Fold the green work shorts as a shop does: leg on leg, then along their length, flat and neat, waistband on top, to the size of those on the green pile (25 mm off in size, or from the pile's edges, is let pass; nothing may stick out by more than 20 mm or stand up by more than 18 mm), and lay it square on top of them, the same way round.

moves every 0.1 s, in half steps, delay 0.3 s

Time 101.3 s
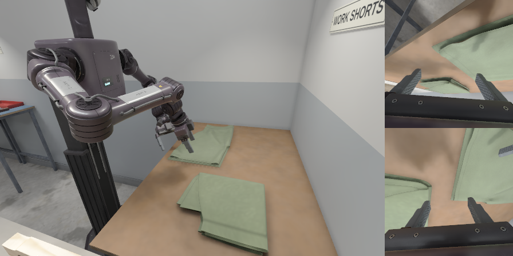C524 R496601424533593515507481598075e436537350 L470618454537574444584500555110e422553567

L484488510503488503500e439524482
L484492516505488503500e442518484
L486494522506490504500e446514484
L489496525506490504500e451510485
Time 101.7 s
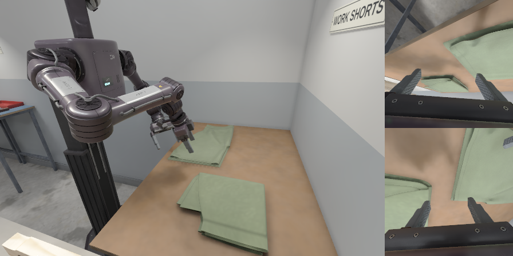C524 R496601424533593515507481598075e436537350 L465615452539575447580502560110e409561563

L491500524506490504500e456508487
L491502524505492503500e460504488
L491502522505494503500e465502491
L491500518505494503500e473502490
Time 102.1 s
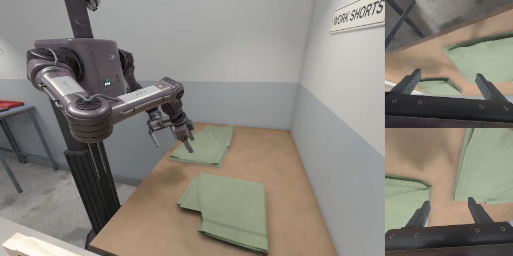C524 R496601424533593515507481598075e436537350 L463614458540579454574501567110e396564560

L494500513505496503500e483504493
L494500508e492502494
L497500503
hold
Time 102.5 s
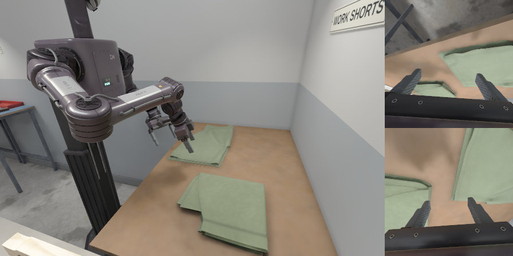C524 R496601424533593515507481598075e436537350 L462614462541581458571500570110e388564558

hold
hold
B502502505
B505506515
B509511527
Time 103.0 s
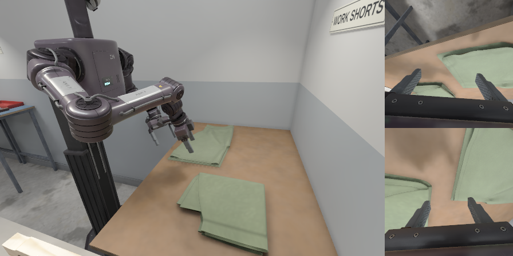C524 R496601424533593515507481598075e436537350 L462614463540582459571500571110e387564558

B513516538
B517521549
L499500504 B519525558
B521528564
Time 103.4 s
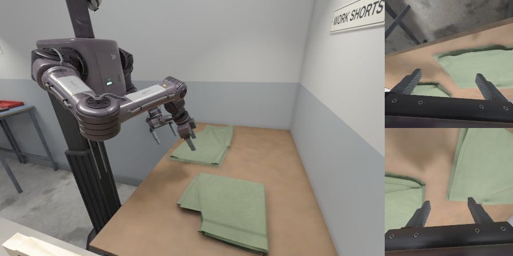C524 R499601430532593517503481598075e443537354 L463614468542582462568500574110e385564560

B523530569
B524532574
B524532575
B523532574
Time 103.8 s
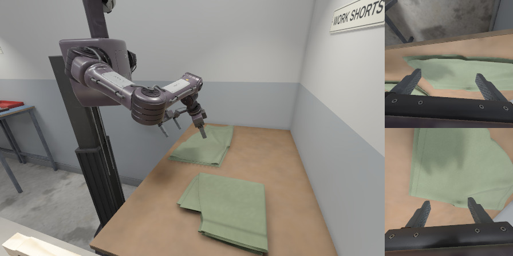C524 R512601462529593522486481597075e470537377 L470614493548582469554500584110e377564570

B523531572
B522529567
B520526560
B517522552
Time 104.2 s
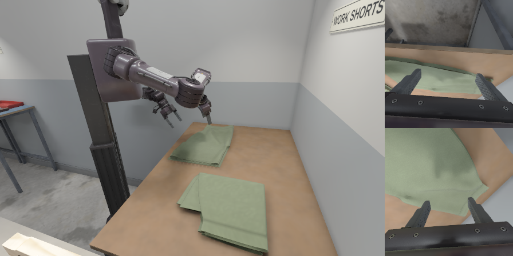C524 R519601506523593528464481591075e498537413 L471614526554582481533500594110e363564580

B514518543
B510513532
B507508520
B503503509
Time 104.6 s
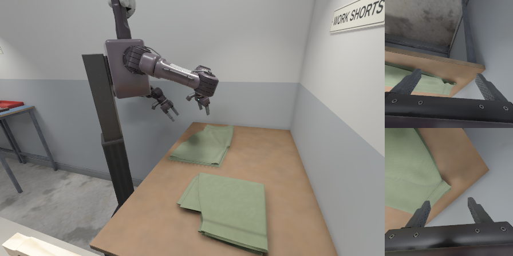C524 R517601543517593532447481583075e514537447 L466614554557582491515500599110e350564585

hold
hold
L499500498500498500500
L498500501
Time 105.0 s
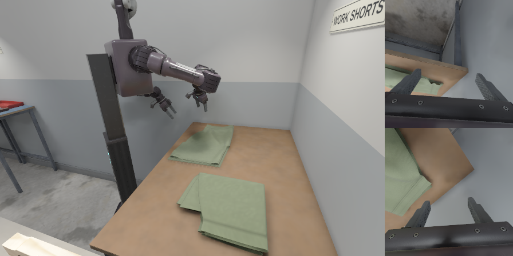C524 R515601556515593533441481579075e518537460 L463614563557582495508500600110e345564586

hold
hold
hold
hold
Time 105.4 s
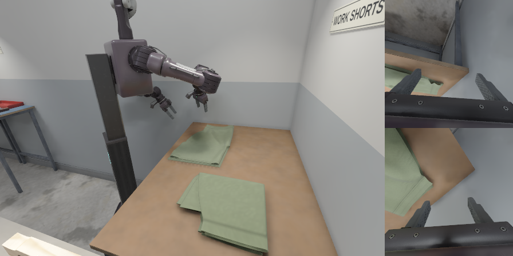C524 R515601555515593533442481579075e518537460 L463614562557582496507500600110e345564586

R500500494497494499500
R504502492492488496500e507482508
R505502490490484495500e511470513
R505502490490484495500e511466513
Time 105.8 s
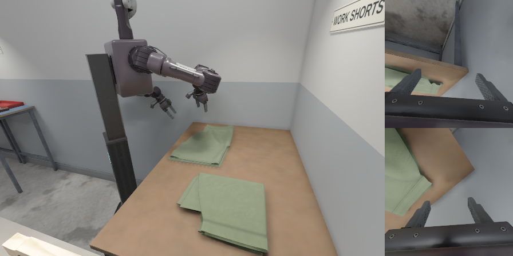C524 R515601556515593533442481579075e518537460 L463614563557582496507500600110e345564586

R507504489489482493500e511464513
R507504489489480493497e510464516
R506504487487480494500e508468516
R508504487485478494500e506466519
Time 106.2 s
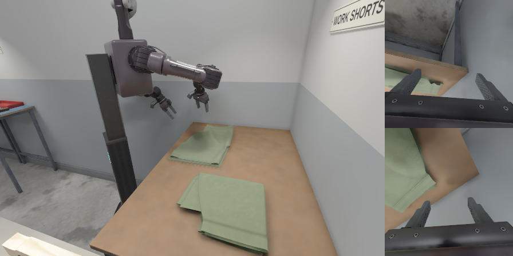C524 R516602554514595528433488573075e520532462 L463614563557582496507500600110e345564586

R510504486485478492500e504472520
R510506486485476492500e503474522
R509508484485474492500e503468522
R512506485484474491500e502466525
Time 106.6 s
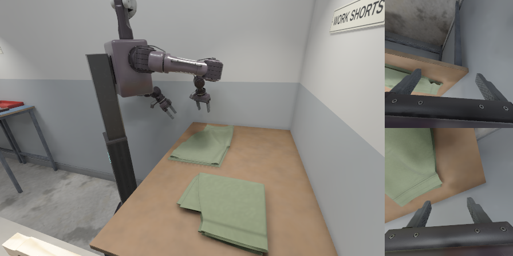C524 R518603552515597521421499562072e522524466 L463614563557582496507500600110e345564586

R512506485484474491500e500472525
R512508485485474492497e497480524
R514508485485472494500e497486518
R514510485486468496500e498490513
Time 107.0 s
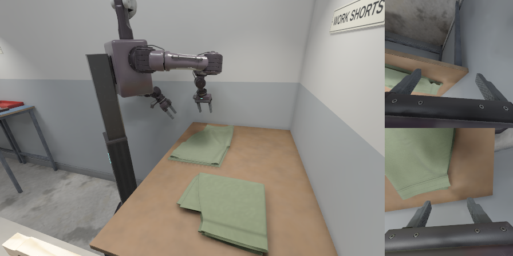C524 R521605549518598513411511545072e522517471 L463614563557582496507500600110e345564586

R514512485489466499500
R515510489492466503500
R518512490492466503500
R518514490492464503496
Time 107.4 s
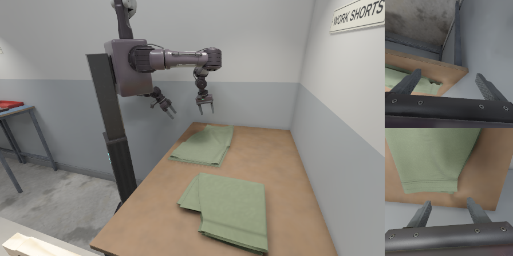C524 R524607546520598506404519522069e522513474 L463614563557582496507500600110e345564586

R518514492493464504500
R521514493493464504500
R519516494493464504500
R519516494491464505500
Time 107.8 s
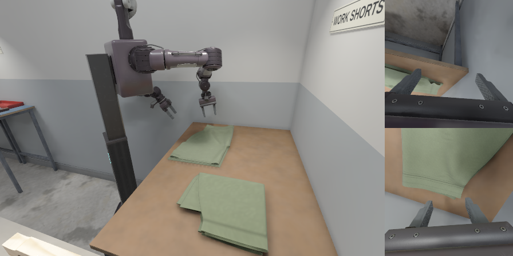C524 R528610544517598505402517494065e522513473 L463614563557582496507500600110e345564586

R517514494493464504500
R517516494493466504497e497496516
R515516495493468504500e497498522
R514514497495468504496e497500516 Le504500499
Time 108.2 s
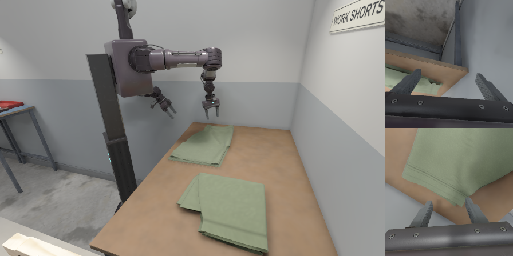C524 R533614543511599502407512466065e522513474 L463614563557582496507500600110e345564586

R513516496497470503500e496500514
R513516496497472505500e497506516
R511518494497472505500e497506518
R511516496497472503500e496506518
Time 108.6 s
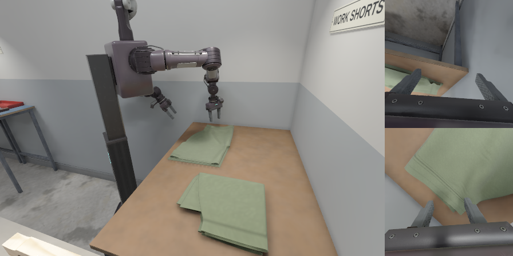C524 R536618542508600500419506442061e522513477 L463614563557582496507500600110e345565586

R510514499497474503500
R509514497497476505500
R509514497497476505500
R509514497497478503500
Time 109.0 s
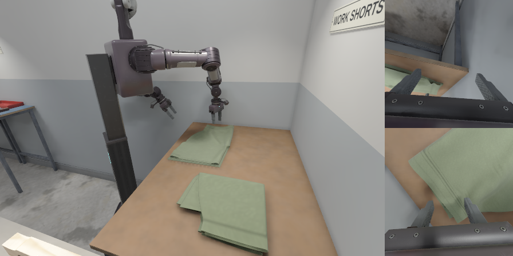C524 R540622541504600499433502426061e521514481 L463614563557582496507500600110e345564586

R508514499497480503500
R506512500499480503497
R506510500499480503500
R506510498499482503500
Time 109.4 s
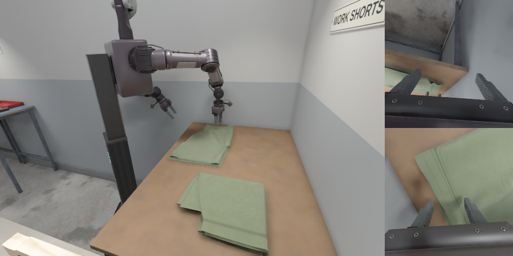C524 R542625541501600497448498415061e520515484 L463614563557582496507500600110e345564586

R506510498499484503500
R504508499499486503500e494522513
R501504497e496516508
R499502496e497504505
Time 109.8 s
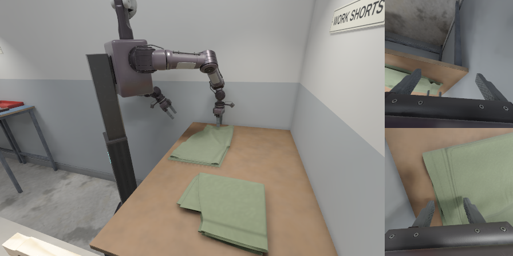C524 R544628542499600495462495408058e518517488 L463614563557582496507500600110e345564586

R499498498500500500500e498504507
R497498499
hold
hold
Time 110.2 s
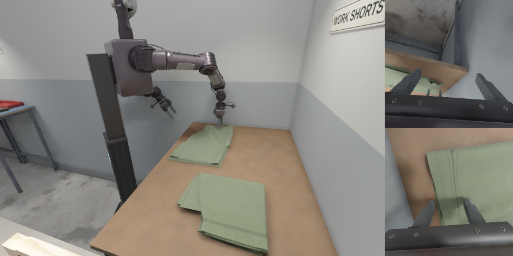C524 R545630542498600495468494406058e518519489 L463614563557582496507500600110e345563586

R499502498
R499506498
R497508499
R497508499
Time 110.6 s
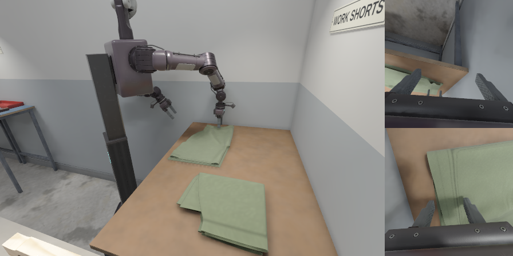C524 R544630542498600494468494406058e518519489 L463614563557582496507500600110e345564586

R499508498
R499510498
R497510499
R499508498
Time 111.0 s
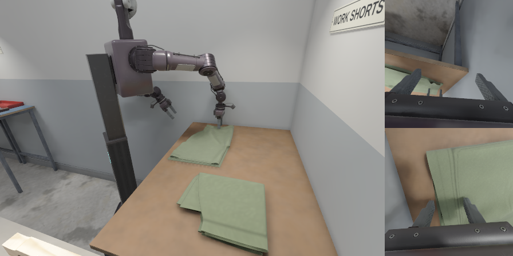C524 R544632542498600494468494406058e517521490 L463614563557582496507500600110e345564586

R499506498
R497506499
hold
hold
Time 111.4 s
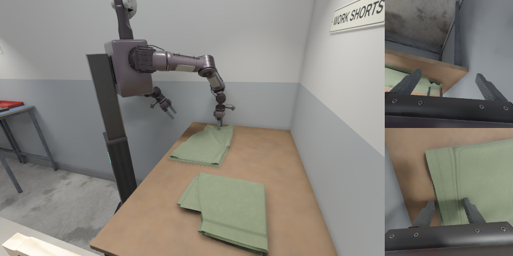C524 R545634542498600494468494406058e516522491 L463614563557582496507500600110e345564586

R499502496500500500495
R498502494
R496502493
R495502491498500501500
R497502491498500501496
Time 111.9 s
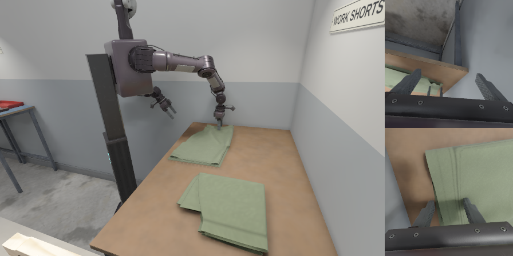C524 R545635542498600494468494406058e516523492 L463614563557582496507500600110e345564586

R497502491
R495502491500500500496
R495502491498500501500
R497502491498500501496
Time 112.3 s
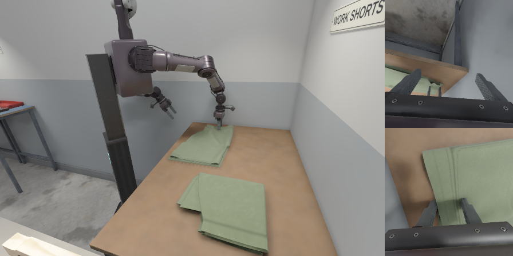C524 R544635541497600493468492406049e516523492 L463614563557582496507500600110e345564586

R497502491498500501500
R497502491498500501496
R495502491496500501500
R496502493498500501496
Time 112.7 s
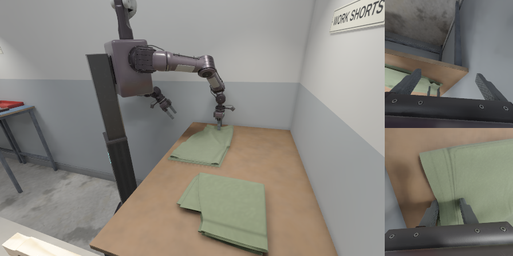C524 R544635540497600491468491406041e516523491 L463614563557582496507500600110e345564586

hold
R499500496500500500496
hold
R497502499500500500497
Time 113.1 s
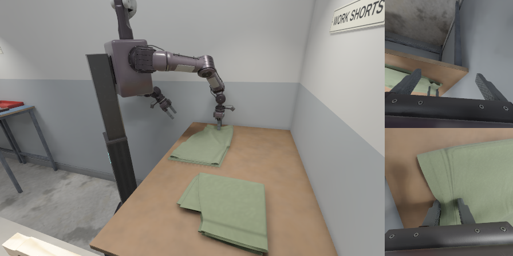C524 R543635539496599489468489406034e516523492 L463614563557582496507500600110e345564586

hold
hold
R499502496500500500496
R497502492498500501500
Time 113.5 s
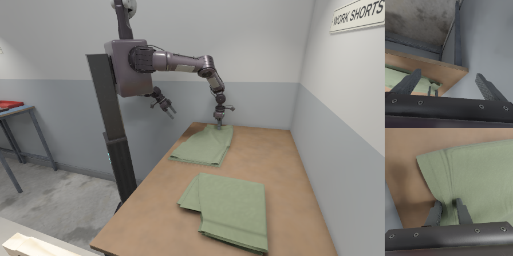C524 R543635538496599489468488406029e516523492 L463614563557582496507500600110e345564586

R496502493498500501496
R495502491
R497502491501500502496
R497502491
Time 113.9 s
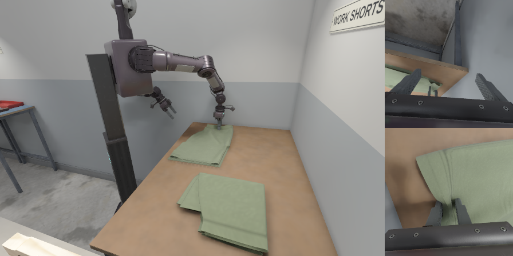C524 R543634538496599488468487406025e516523493 L463614563557582496507500600110e345564586

R496502489500500500496
hold
R496502493500500500496
hold
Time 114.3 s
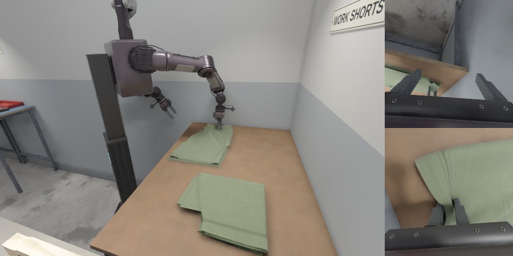C524 R543634537495599488468487406021e516523492 L463614563557582496507500600110e345564586

R498502494500500500496
hold
R498504494500502500496
hold
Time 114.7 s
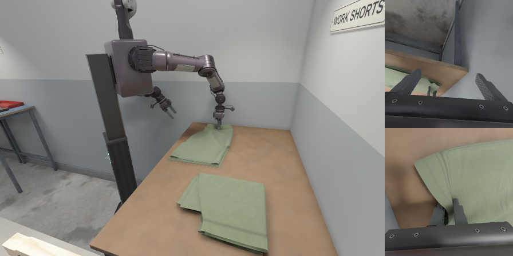C524 R543634537496599488468487406017e517522491 L463614563557582496507500600110e345564586

R499504496500500500496
R499504496500500500505
hold
R499504496500500500505
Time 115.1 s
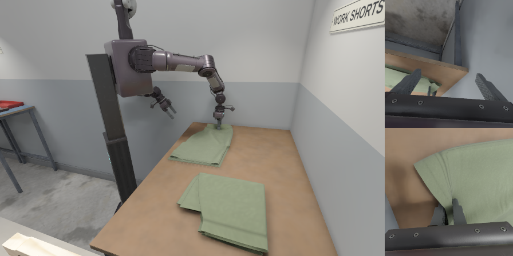C524 R543634536496599488468487406014e517522491 L463614563557582496507500600110e345564586

R499502496
R499496496504500499505
R498486494506500498500
R497476492508500497505
R497468492509500497500
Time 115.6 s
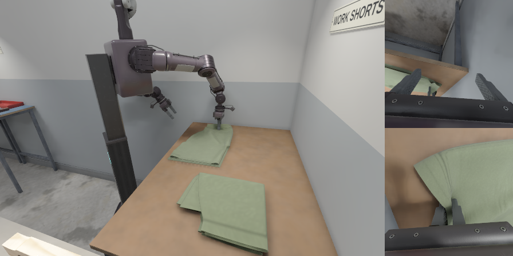C524 R542634536496599487468487406011e516522491 L463614563557582496507500600110e345564586

R494464489511500496500
R494462489511500496500
R496462487511500496500
R496460487512500498500
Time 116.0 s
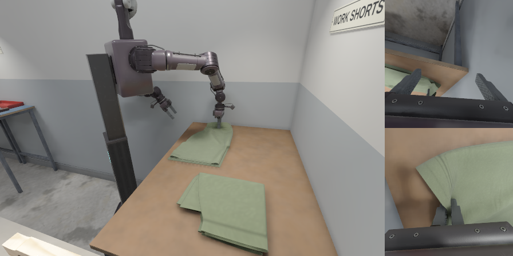C524 R542629535498600493468492406008e520518483 L463614563557582496507500600110e345564586

R495460485512500498500
R494462481513500496500
R494460481515500495500
R491460480517500494505
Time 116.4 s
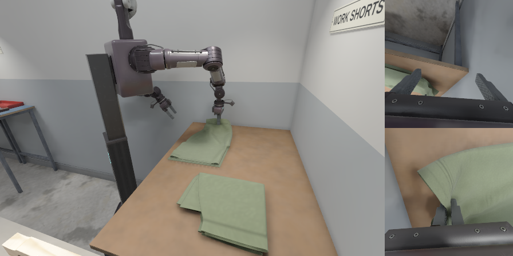C524 R541621533500600502468502405008e523512471 L463614563557582496507500600110e345564586

R490462478517500494500
R492462475517500494500
R491464473515500495500
R490466476515500495500
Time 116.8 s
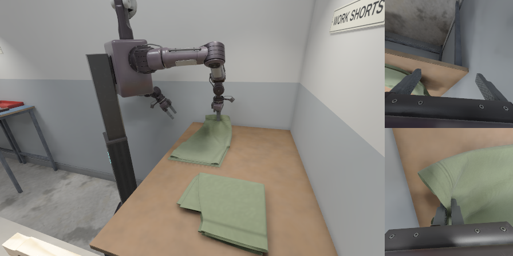C524 R540612529504599513468514406008e523508456 L463614563557582496507500600110e345564586

R487468475515500495500
R489468474515500495500
R490472476513500496500
R490476476511500496500
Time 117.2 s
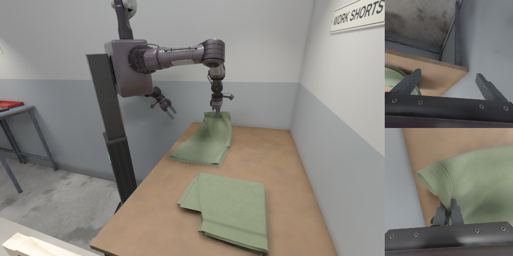C524 R538605523508596525469526409008e519506440 L463614563557582496507500600110e345564586

R490478478509500497500
R494482483509500497500
R495490491
R497496497
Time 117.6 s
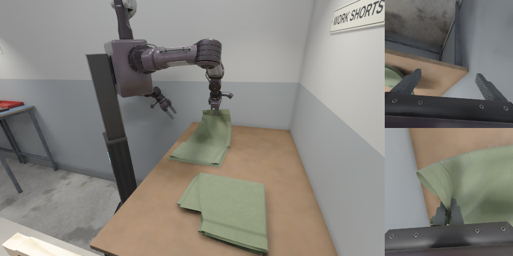C524 R536599518512593535470537412008e513506426 L463614562557582496507500600110e345564586

hold
hold
hold
hold
